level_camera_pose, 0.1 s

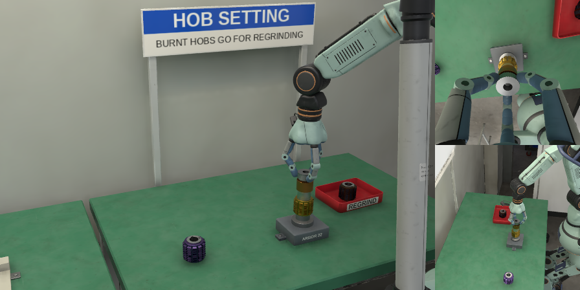R 229 520 1185, 0 100 0, 97 0 -25, 35, tips 0 -25 147, 22 13 146, -23 13 146. Camera 701, 0 35 94, 100 0 0
R557630546500600500597500475035t500500500i500500500m500500500

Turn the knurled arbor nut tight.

R557630546500600500598500481041t500496500i504502500m497502500
